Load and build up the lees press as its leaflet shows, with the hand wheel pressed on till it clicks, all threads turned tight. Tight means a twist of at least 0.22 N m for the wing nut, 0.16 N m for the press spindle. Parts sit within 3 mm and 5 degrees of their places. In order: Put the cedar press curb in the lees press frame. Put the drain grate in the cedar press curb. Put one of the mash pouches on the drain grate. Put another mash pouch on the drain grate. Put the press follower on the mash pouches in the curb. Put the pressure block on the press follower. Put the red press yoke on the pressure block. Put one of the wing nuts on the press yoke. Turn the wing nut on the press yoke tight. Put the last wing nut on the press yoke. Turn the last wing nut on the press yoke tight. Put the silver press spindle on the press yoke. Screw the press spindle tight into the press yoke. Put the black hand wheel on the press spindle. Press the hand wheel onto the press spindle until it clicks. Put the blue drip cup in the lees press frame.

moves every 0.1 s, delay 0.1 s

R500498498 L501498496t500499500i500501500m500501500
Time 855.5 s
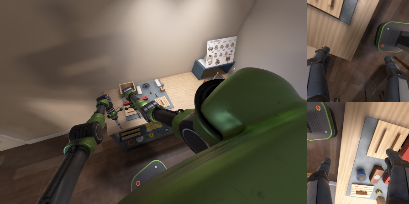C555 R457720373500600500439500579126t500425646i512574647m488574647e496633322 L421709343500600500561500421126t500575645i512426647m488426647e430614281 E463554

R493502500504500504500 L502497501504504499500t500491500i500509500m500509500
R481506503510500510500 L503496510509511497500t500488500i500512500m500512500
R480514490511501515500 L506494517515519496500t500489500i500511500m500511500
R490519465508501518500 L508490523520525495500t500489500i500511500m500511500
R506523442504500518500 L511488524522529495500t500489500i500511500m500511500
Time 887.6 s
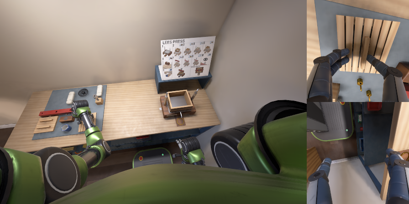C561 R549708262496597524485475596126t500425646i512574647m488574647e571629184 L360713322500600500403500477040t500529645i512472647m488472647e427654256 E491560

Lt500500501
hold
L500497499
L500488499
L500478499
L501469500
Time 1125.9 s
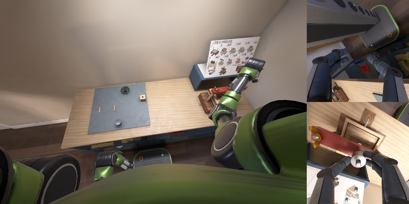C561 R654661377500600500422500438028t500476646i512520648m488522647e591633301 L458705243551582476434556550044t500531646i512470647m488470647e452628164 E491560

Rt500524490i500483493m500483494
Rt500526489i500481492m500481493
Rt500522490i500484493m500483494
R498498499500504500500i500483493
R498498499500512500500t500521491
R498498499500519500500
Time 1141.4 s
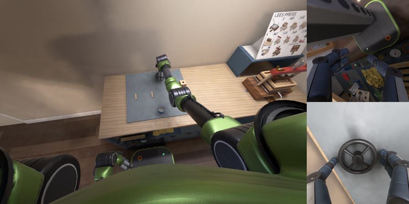C561 R515685423500600500497500400101t500442645i512559647m488559647e535622322 L459705242552582476434556550044t500531646i512470647m488470647e452628164 E491560

Rt500505500i500496500m500496500
Rt500505500i500496500m500496500
Rt500500501i500496500m500495500
Rt500499500i500496500m500495500
Ri500501500m500501500
Rt500510500i500495500m500495500
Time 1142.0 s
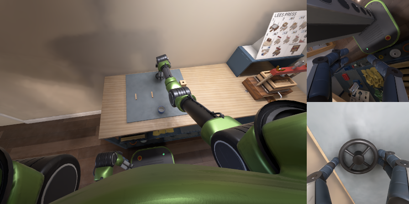C561 R515685423500600500497500400092t500445646i512554647m488553647e535622322 L459705242552582476434556550044t500531646i512470647m488470647e452628164 E491560

Rt500520500i500488501m500488501
R501496499t500526498i500482500m500481500
R503483498500501500500t500523498i500482500m500481500
R508467497500502500500t500524498i500480500m500479500
R524453493500506500500
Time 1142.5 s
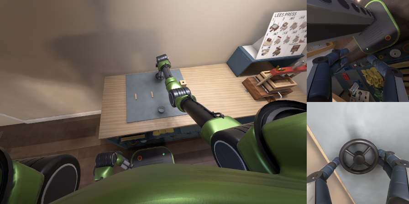C561 R515684423500600500497500400087t500450645i512553647m488553647e535622322 L459705242552582476434556550044t500531646i512470647m488470647e452628164 E491560

R542448488500510499500
R560453483500514499500
R569459480500517500500
R574464479499518500500
R575466479499518500500
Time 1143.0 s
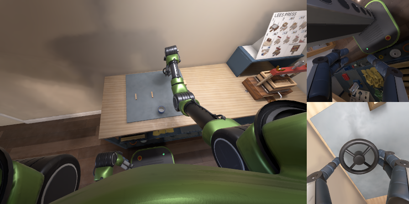C561 R534664419500600501481501402087t500450645i512553647m488553647e542629318 L459705242552582476434556550044t500531646i512470647m488470647e452628164 E491560

R575466479499518499500
R575466478499519499500
R575465479499519500500
R575465479500519500500
R575466479500518500500
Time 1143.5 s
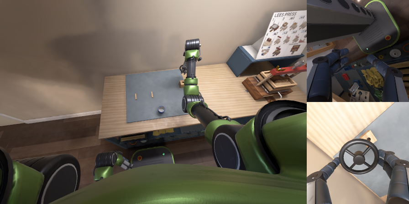C561 R566649410500600500454500411087t500450645i512553647m488553647e555631316 L459705242552582476434556550044t500531646i512470647m488470647e452628164 E491560

R575466479500518499500
R575466479499518499500
R574465479499519499500
R574465478499519500500
R573465478500518500500
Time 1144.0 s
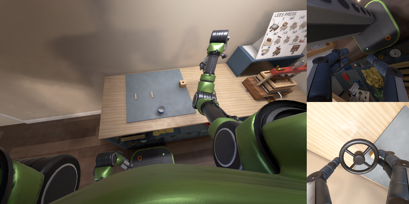C561 R600634401500600500431500427087t500450645i512553647m488553647e570626319 L459705242552582476434556550044t500531646i512470647m488470647e452628164 E491560

R574465479500518499500
R573465479500518499500
R573465479500518499500
R573465478500518500500
R573465478500518500500
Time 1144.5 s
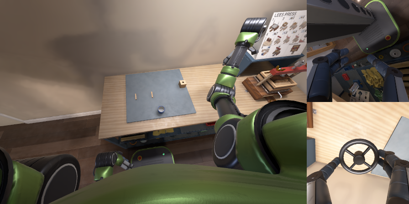C561 R633620393500600500414500450087t500450645i512553647m488553647e587614321 L458705242552582476434556550044t500531646i512470647m488470647e452628164 E491560

R572465478501518499500
R571466479501518499500
R567467480500517499500
R554473484500514499500
R539480488500510499500
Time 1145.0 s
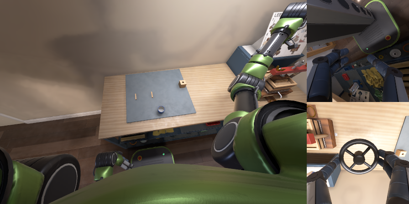C561 R666605384499600500403499475087t500450645i512553647m488553647e605595321 L458705242552582476434556550044t500531646i512470647m488470647e452628164 E491560

R521488492
R508493496
hold
hold
hold
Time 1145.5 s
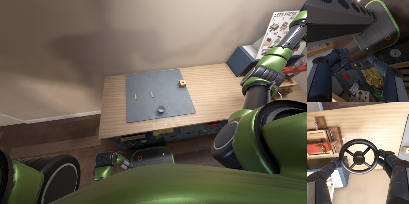C561 R676600381500600500401500484087t500450645i512553647m488553647e610586320 L458705243552582476434556550044t500531646i512470647m488470647e452628164 E491560

hold
hold
R498498499
R497497499
hold
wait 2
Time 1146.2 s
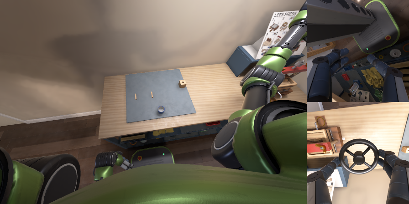C561 R676600381500600500401500484087t500450645i512553647m488553647e610586320 L458705242551582476434556550044t500531646i512470647m488470647e452628164 E491560

B500499500
B500494500
B500486500
B499476500
B499466500
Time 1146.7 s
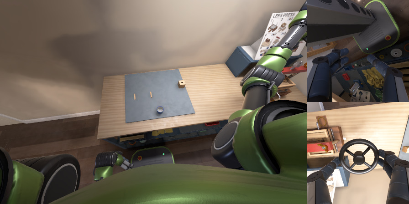C561 R676599381501600500401501484087t500450645i512553647m488553647e611586320 L459705243552582476434556550044t500531646i512470647m488470647e452628164 E492560

B499457499
B499451499
B499447500
B499444500
B498443499
